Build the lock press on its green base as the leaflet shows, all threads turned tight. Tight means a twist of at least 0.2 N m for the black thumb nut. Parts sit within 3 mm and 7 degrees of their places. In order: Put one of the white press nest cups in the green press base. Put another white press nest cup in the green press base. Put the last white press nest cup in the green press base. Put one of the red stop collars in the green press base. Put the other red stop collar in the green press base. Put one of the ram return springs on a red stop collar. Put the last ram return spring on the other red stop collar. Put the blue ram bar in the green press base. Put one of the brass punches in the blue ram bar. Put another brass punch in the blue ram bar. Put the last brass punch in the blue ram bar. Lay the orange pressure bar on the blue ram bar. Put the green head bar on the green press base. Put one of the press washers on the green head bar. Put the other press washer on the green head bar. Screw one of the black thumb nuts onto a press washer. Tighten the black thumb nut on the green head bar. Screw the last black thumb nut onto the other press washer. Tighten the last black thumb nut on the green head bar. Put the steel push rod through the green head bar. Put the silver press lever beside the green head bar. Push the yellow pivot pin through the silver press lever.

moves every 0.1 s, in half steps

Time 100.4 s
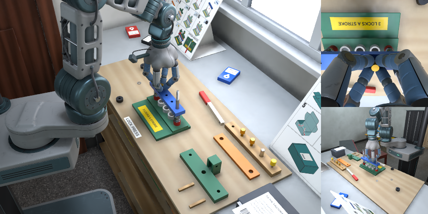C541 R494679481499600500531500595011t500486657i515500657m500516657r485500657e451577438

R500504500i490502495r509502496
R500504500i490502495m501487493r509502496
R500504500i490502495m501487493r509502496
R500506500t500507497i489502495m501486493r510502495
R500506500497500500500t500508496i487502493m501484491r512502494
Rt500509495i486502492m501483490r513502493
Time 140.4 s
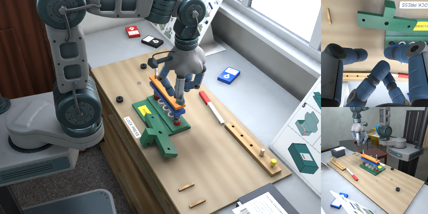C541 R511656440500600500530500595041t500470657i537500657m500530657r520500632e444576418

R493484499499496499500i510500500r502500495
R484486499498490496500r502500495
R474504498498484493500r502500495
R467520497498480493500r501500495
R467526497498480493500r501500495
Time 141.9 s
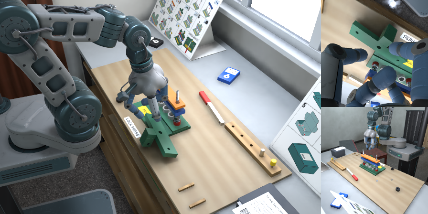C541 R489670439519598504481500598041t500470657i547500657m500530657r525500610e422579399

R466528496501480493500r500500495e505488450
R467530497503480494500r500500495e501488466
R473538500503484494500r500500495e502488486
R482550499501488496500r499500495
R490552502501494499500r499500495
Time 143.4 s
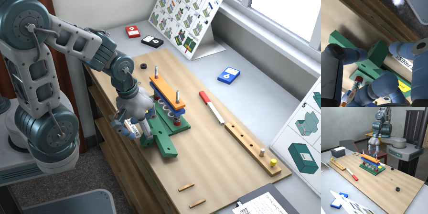C541 R482689438524597509466500594041t500470657i547500657m500530657r523500598e428575397

R500536500
R500538500e518510525
R500538500e517512523
R499530499e512510519
R500522500e509506514
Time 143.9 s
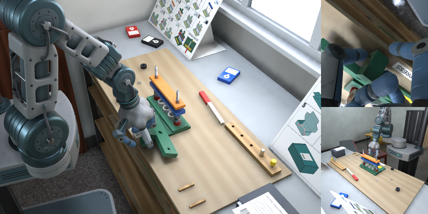C541 R482698438524597508466500594041t500470657i547500657m500530657r523500598e433578404

hold
R500504500
hold
hold
Rt500506500m500495501
hold
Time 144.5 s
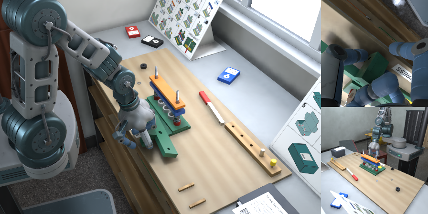C541 R482699438524597509466500594036t500473657i547500657m500528658r523500598e434578405

Rm500494501
Rm500494501
Rm500494500
Rm500494500
Rm500494500
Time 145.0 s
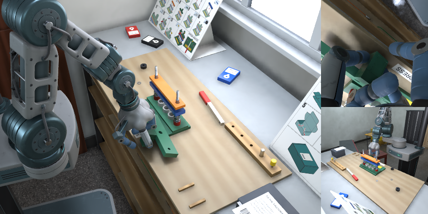C541 R482699438524597509466500594028t500475657i547500657m500522659r523500598e434578405

Rt500501500
Rt500502500m500494500
Rt500503500m500493499
Rt500505499
Rt500506498
hold
R500498500
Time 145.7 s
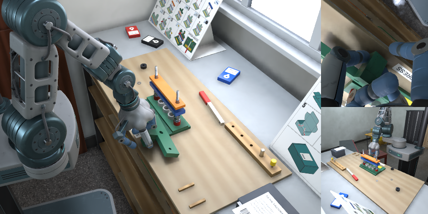C541 R482699438524597509466500594027t500475658i547500657m500521661r523500598e434578404

R501492501
R504484504
R507480504
R507482504e484500491
R506484503e484502494
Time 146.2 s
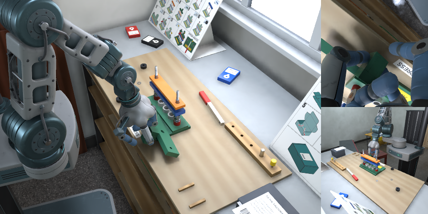C541 R483696439524597509466500594027t500476658i547500657m500522662r523500598e432578403

R503488503e488502495
hold
R501498501
hold
hold
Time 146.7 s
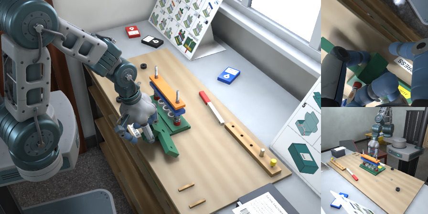C541 R484694439524597509466500594027t500476658i547500657m500522662r523500598e431578402

R504492501
R507484501
R509480502
R507478504
R507478504
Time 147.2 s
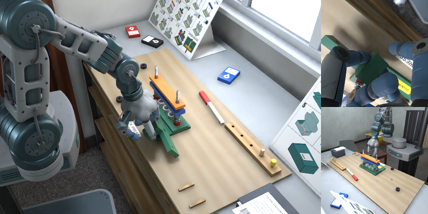C541 R485690439524597509466500594027t500476658i547500657m500522662r523500598e429577401

R506478503
R506476500
R503474500
R503476500
R503476500
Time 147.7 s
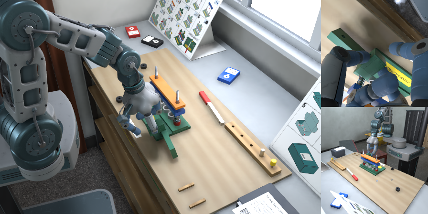C541 R487685440524597509466500594027t500476658i547500657m500522662r523500598e427577398

R504478496
R507480493499500501500
R513488482497500506500t500496501
R520494472498502509500t500496501
R520498469498502509500
